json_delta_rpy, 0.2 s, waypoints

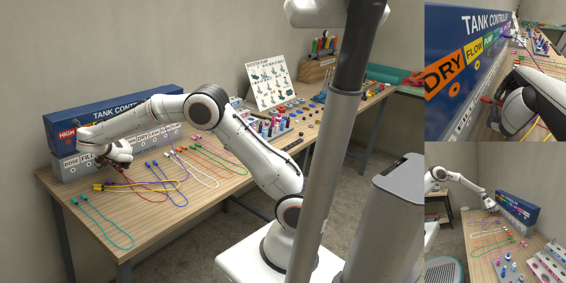R 784 216 49, 51 6 -86, 12 -99 0, 6, tips 24 47 155, 25 86 157, 9 62 105, -14 57 94, -30 56 85. Base. Camera -294 652 746, 66 -60 -46, -65 -76 6

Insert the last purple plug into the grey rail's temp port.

{"arm": {"position": {"x": -20.2, "y": -2.0, "z": 5.6}, "rotation": {"roll": -0.1, "pitch": 0.1, "yaw": 4.3}, "thumb": {"thumb_x": -0.3, "thumb_y": 0.1, "thumb_z": 0.0}, "index": {"index_x": -0.4, "index_y": -0.6, "index_z": -0.4}, "middle": {"middle_x": -0.1, "middle_y": 0.0, "middle_z": 0.0}, "ring": {"ring_x": -0.1, "ring_y": -0.1, "ring_z": 0.0}, "little": {"little_x": -0.4, "little_y": 0.1, "little_z": 0.3}}, "base": {"forward": 0.1, "left": 0.1, "turn_left": 0.0}}
